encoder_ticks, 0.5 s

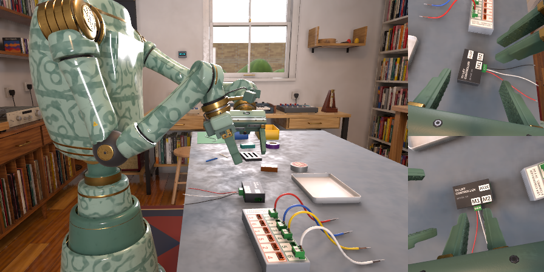R joints 17 3 -1 121 129 141 -53, 459 -244 108, 37 1 -93, 2 -100 -1, 22. L joints 64 0 -73 65 -117 60 -54, 496 -173 109, 1 -71 -71, -100 -2 0, 72. Torso joints 349. Camera 413 -907 308, -5 98 -21, 100 5 -1
2243,2080,2038,3425,3510,3658,1440,22,2777,2046,1220,2787,720,2736,1433,72,349

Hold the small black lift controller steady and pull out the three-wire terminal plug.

2252,2085,2036,3443,3486,3695,1416,22,2804,2061,1191,2823,730,2717,1476,72,332
